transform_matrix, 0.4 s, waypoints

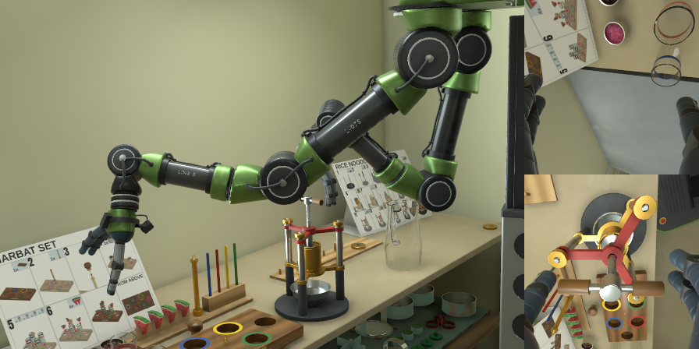R 452 -60 318, 2 0 -100, -95 31 -2, 111, tips 0 -65 145, 12 63 147, -12 64 146. L 728 506 275, 47 14 -87, -80 49 -35, 126, tips 0 75 145, 12 -74 147, -12 -74 147. Base. Camera -213 1584 744, 44 -88 -20, -90 -43 -5
right matrix: -0.315 -0.949 0.021 0.452 -0.949 0.315 -0.005 -0.060 -0.002 -0.021 -1.000 0.318; gripper: 0.111; thumb: 0.000 -0.065 0.145; index: 0.012 0.063 0.147; middle: -0.012 0.064 0.146
left matrix: -0.378 -0.799 0.469 0.728 -0.861 0.490 0.140 0.506 -0.341 -0.350 -0.872 0.275; gripper: 0.126; thumb: 0.000 0.075 0.145; index: 0.012 -0.074 0.147; middle: -0.012 -0.074 0.147
base: 0.000 0.000 0.000

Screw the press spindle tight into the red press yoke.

right matrix: -0.315 -0.949 0.008 0.397 -0.949 0.315 0.001 -0.077 -0.004 -0.007 -1.000 0.319; gripper: 0.112; index: 0.012 0.064 0.147
left matrix: -0.378 -0.799 0.468 0.728 -0.860 0.490 0.142 0.506 -0.343 -0.349 -0.872 0.275
